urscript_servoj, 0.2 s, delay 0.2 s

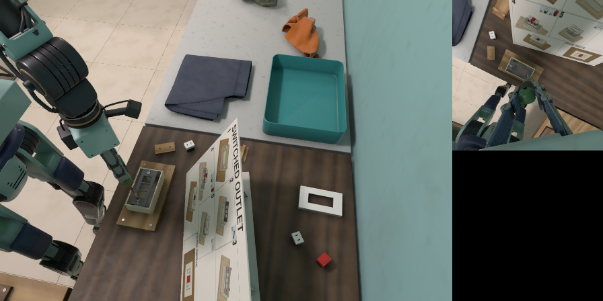R joints -38 24 -46 122 26 44 113, 424 -6 1040, 0 2 -100, 67 -74 -2, 31. Torso joints 455. Base. Camera 723 -289 1601, -11 54 -83, 98 18 -1
servoj([-0.6580, 0.4112, -0.7995, 2.1281, 0.4524, 0.7740, 1.9689])
rq_move(198)
set_torso([0.455])
set_base([0.000, 0.000, 0.0000])

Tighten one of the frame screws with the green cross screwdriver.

servoj([-0.4877, 0.3625, -0.5789, 2.1148, 0.2919, 0.7524, 1.1711])
rq_move(217)
set_base([0.000, 0.000, 0.0001])
